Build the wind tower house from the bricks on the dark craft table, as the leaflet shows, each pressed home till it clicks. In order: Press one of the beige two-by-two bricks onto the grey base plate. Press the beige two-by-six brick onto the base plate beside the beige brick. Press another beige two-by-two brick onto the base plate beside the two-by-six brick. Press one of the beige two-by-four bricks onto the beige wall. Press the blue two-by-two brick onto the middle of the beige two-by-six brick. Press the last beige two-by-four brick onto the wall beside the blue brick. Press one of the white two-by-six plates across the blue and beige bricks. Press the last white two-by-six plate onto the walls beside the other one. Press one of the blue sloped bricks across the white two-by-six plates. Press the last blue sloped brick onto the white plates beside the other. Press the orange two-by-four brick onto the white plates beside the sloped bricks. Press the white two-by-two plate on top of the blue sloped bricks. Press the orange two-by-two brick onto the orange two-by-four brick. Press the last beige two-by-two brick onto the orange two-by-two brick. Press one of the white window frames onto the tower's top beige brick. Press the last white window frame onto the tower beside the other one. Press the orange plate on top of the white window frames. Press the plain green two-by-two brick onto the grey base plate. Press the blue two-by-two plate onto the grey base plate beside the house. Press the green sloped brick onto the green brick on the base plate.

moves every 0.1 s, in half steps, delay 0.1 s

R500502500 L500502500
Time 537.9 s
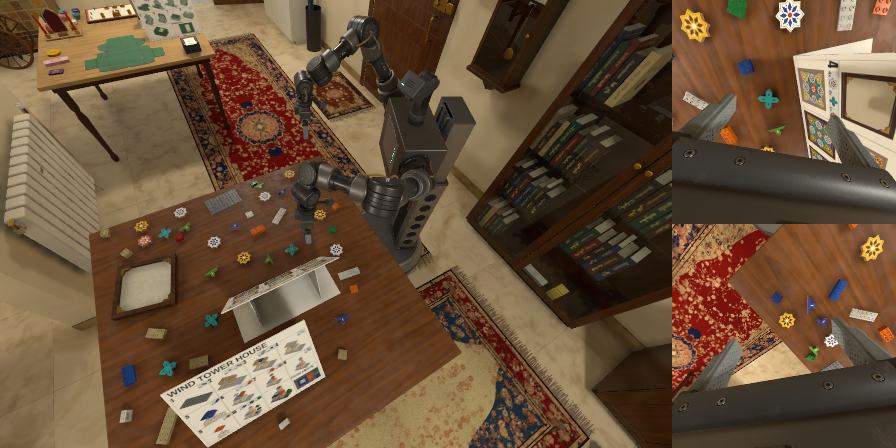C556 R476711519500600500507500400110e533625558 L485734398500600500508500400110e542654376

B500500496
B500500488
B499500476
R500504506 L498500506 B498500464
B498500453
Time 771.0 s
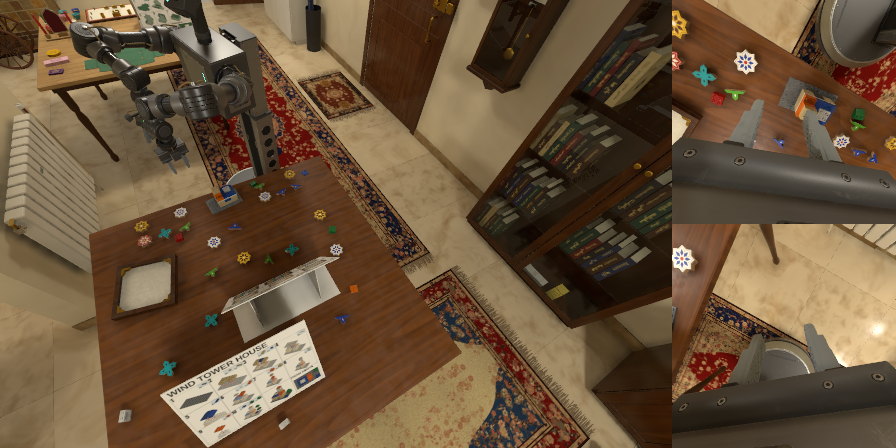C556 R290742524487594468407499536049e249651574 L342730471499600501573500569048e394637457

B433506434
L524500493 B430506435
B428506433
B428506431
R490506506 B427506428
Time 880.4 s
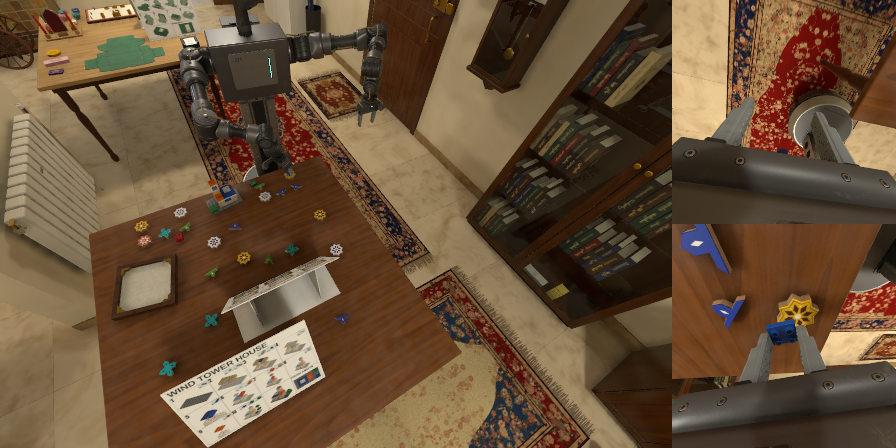C556 R452775515525594524430500571031e374693495 L552740573500600500413500451069e559660632

R414486434
R414488432
R416488432
R416486432500502502500
R414486434
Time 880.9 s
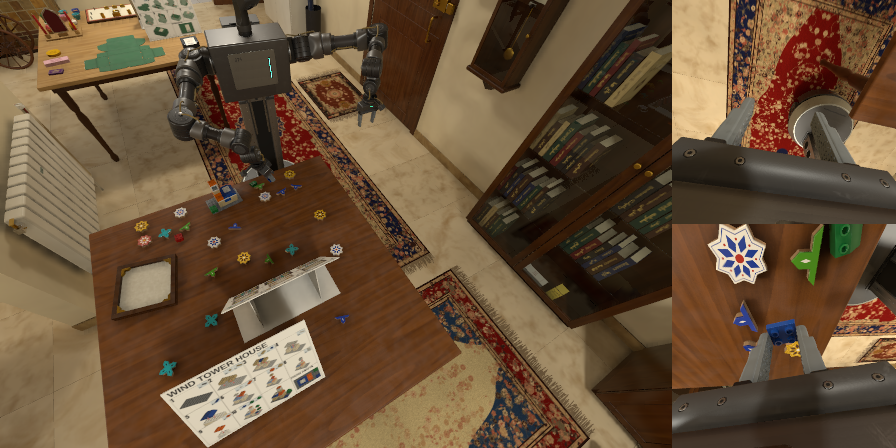C556 R429771496525594524430500572031e354689490 L552740573500600500413500451069e559660632

R414486432500502500500
R414486432
R414486432500502500500
R416486432e454468499
R418486432e460466505
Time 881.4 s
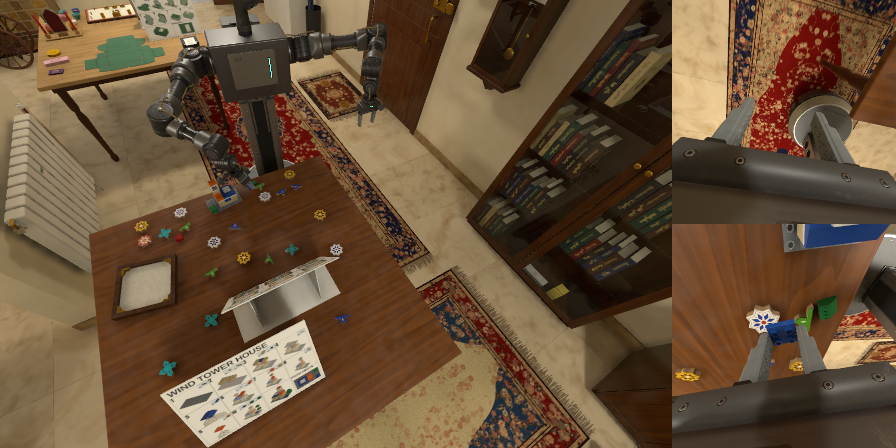C556 R407767479525594524432500573031e337684489 L552740573500600500413500451069e559660632

R416488432
R414488432500502500500
R414488434
R414486434
R413492438500502502500
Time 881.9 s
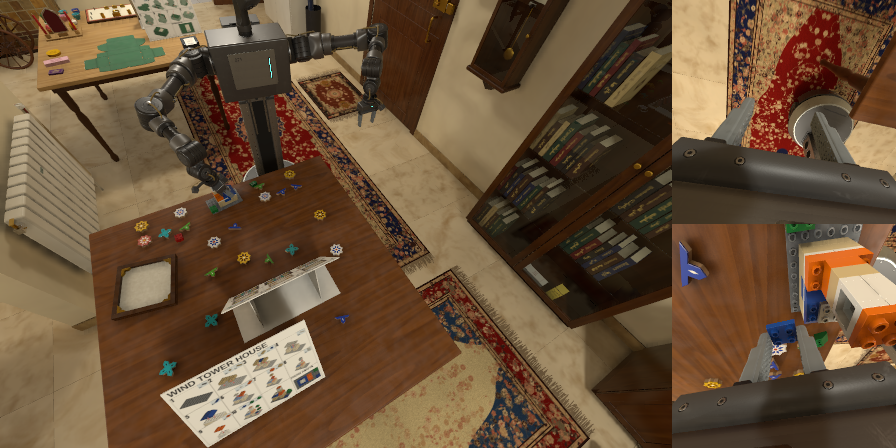C556 R386763462526594523432500574031e329679490 L552740573500600500413500451069e559660632

R413512462500506502500
R414534492498508502500
R425558528498508500500
R441568551500508500500
R451576563500510500500
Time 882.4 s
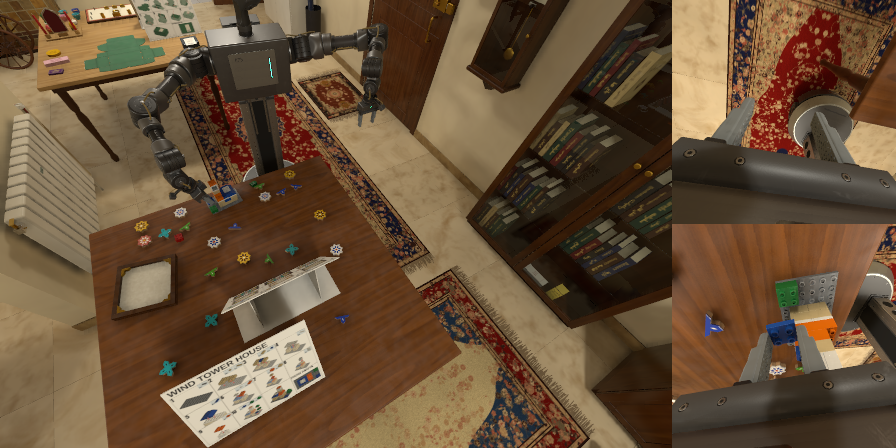C556 R367766455526594522435500576031e320680492 L552740573500600500413500451069e559660632

R461570559500510500500e427530530
R469558549e445520527
R479540536500504500500e464512519
R488524520e480506510
hold
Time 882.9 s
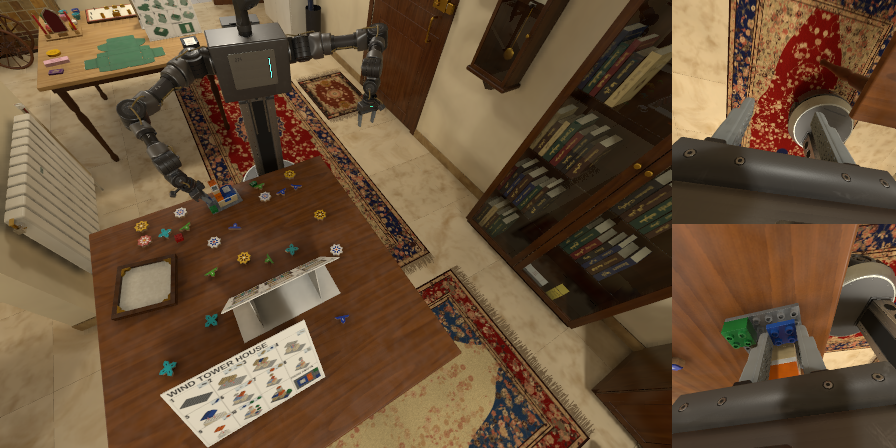C556 R356782469527594520441500581031e304688499 L552740573500600500413500451069e559660632

hold
hold
hold
R498510500500500498500
R498516500
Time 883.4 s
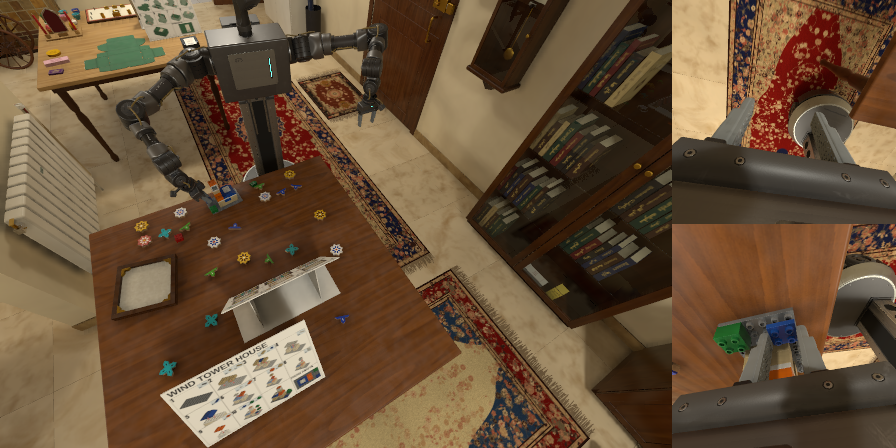C556 R355783470527594520441500581031e303689499 L552740573500600500413500451069e559660632

R498514500
hold
hold
hold
R500504500502500500500
hold
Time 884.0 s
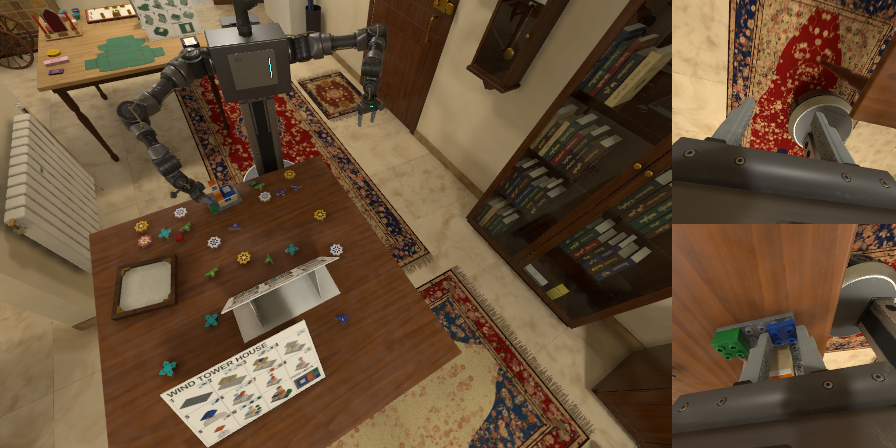C556 R355785470528594520441500581031e303690499 L552740573500600500413500451069e559660632

hold
R502504502
R502506502
R500506500
R500508500
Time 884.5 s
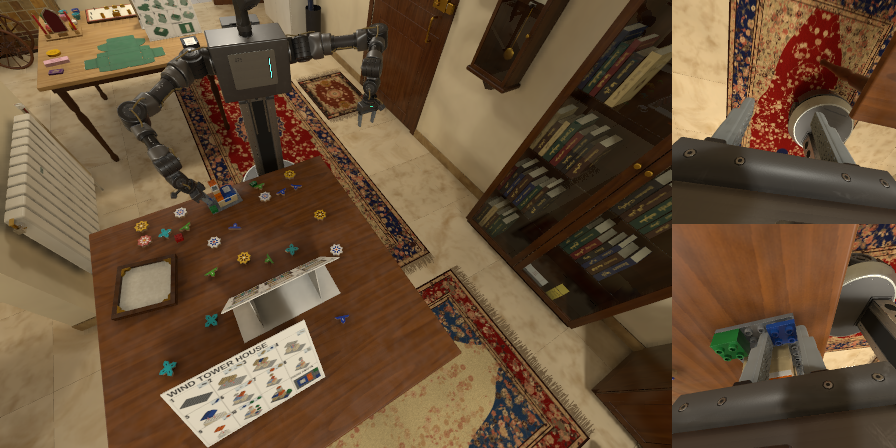C556 R355786470528594521441500581031e304690499 L552740573500600500413500451069e559660632

R500510500
R500510500500500502500
hold
hold
R500506500
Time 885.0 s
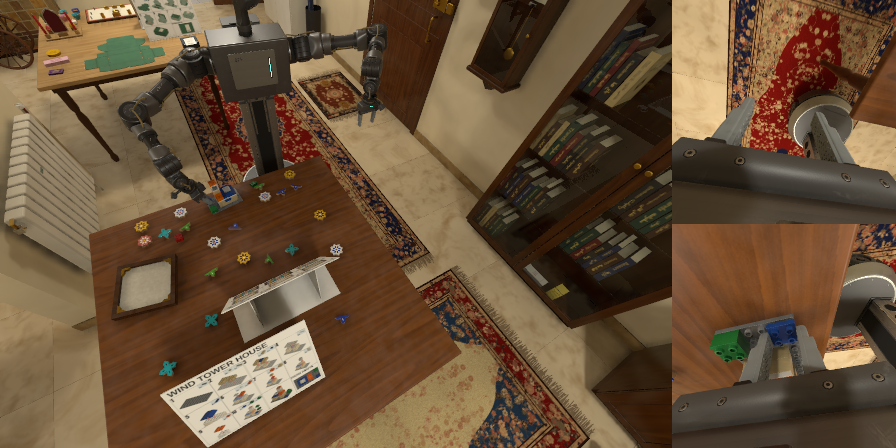C556 R355786470528594521441499581031e304690499 L552740573500600500413500451069e559660632

R500504500500500500510
hold
hold
hold
R500500500
R500492500
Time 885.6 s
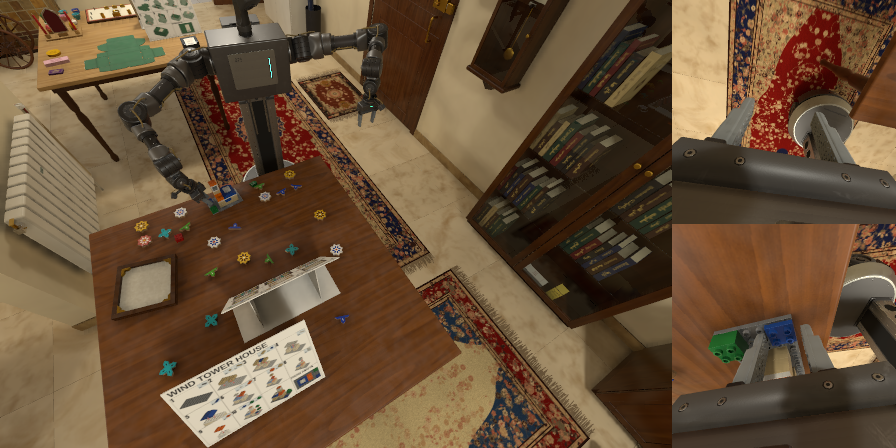C556 R355786470527594521441499581041e304690499 L552740573500600500413500451069e559660632

R500482500
R504480502
R506486504
hold
R502500500
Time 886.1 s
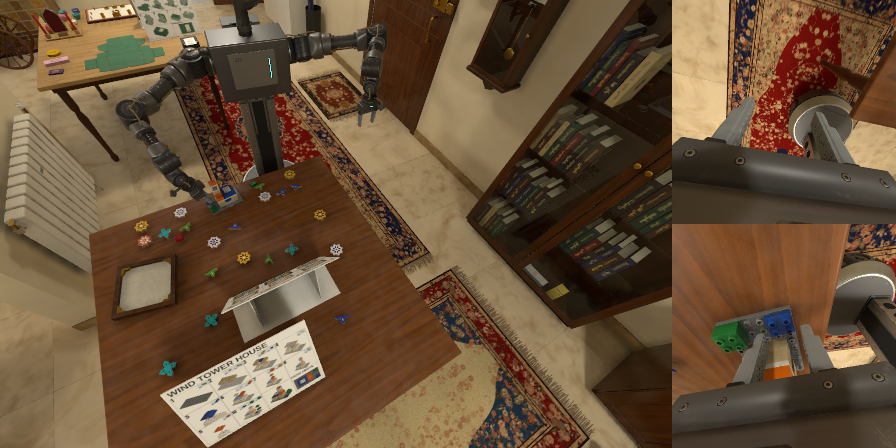C556 R356783470527594521441499581041e303689499 L552740573500600500413500451069e559660632

hold
R502502500500500500471
hold
hold
hold
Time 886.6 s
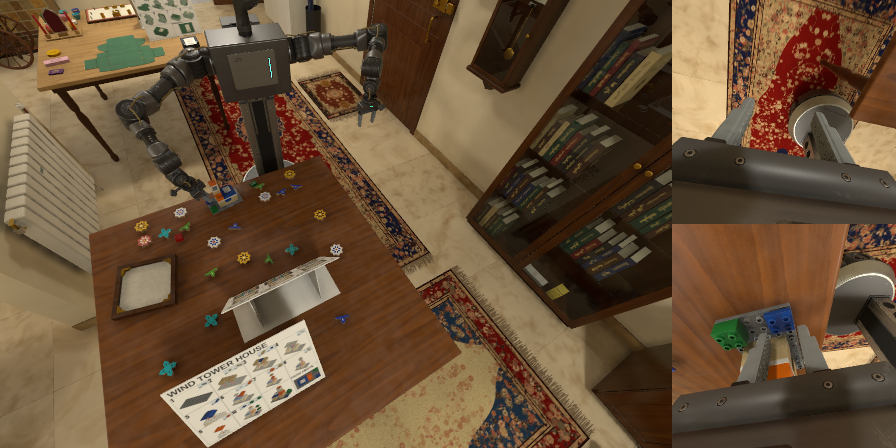C556 R356782471527594521441499581027e303688499 L552740573500600500413500451069e559660632

hold
hold
R498506500
R500512500
R500514500
R498510500
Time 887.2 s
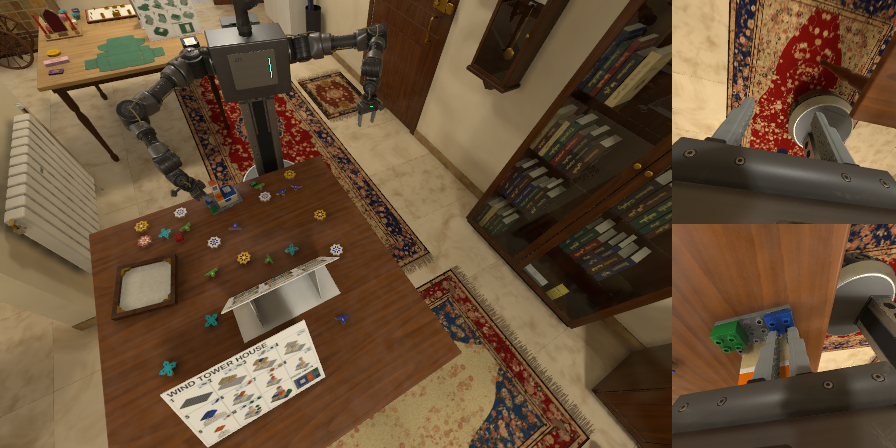C556 R356783470527594521441499581012e304689499 L552740573500600500413500451069e559660632

R498506500
R500504500
R502504500
R502504500
R500508500
R500512500
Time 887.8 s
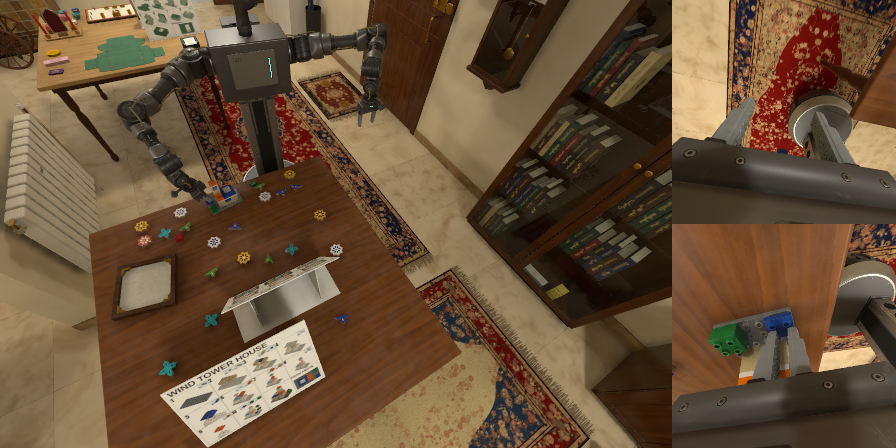C556 R356784471527594521441499581012e304690499 L552740573500600500413500451069e559660632

R500518500
R498522500
R498522500
hold
hold
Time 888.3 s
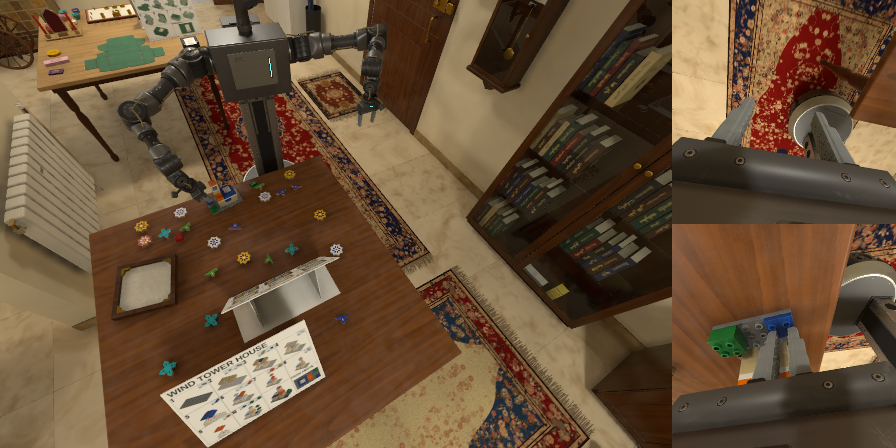C556 R356785471528594521441500581012e304690499 L552740574500600500413500451069e559660632

hold
R500512500
R498500500
R492478502500498500500
R484454506498496500537
R476436517494488500500
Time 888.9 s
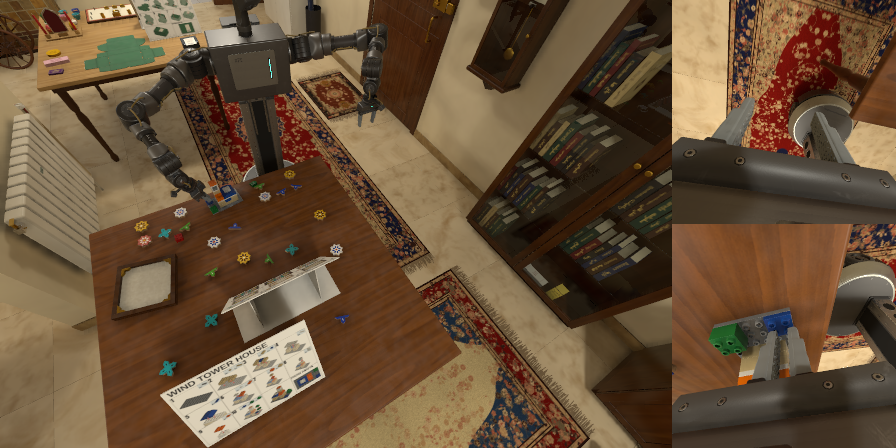C556 R355783470528594521440500580012e303690499 L552740573500600500413500451069e559660632

R471436529492482502500
R483444544488472502500e455454523
R501456552484464502500e464462519
R521470558480456500500e476468513
R537484559478452501500e496480504
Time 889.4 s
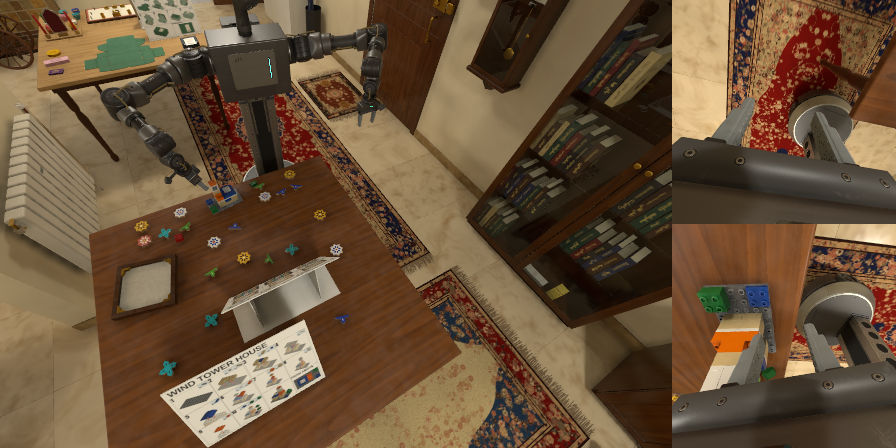C556 R352768480523596516424507565049e293680504 L552740573500600500413500451069e559660632

R553496551476446501500
R563510539476444501500
R569514532474442501500
R573516530474440501500
R573516532472440499500
